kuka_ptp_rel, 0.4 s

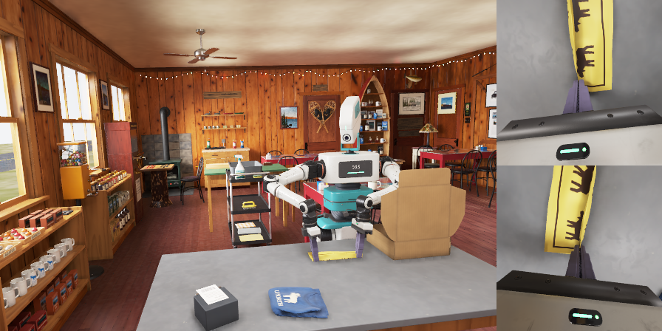R joints 74 63 -88 90 -90 74 -64, 473 -351 15, 1 14 -99, 100 0 1, 2. L joints 77 -10 -93 59 -101 75 -20, 478 -139 15, 6 -14 -99, -100 0 -6, 2. Torso joints 353. Base. Camera 1912 -830 672, -98 12 -13, 12 99 -4

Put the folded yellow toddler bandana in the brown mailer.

R: PTP_REL {A1 0.61, A2 0.77, A3 0.32, A4 1.46, A5 -0.21, A6 0.59, A7 0.74}
R: GRIP(0.0)
L: PTP_REL {A1 0.75, A2 0.44, A3 0.34, A4 1.46, A5 0.25, A6 0.68, A7 0.89}
L: GRIP(0.0)
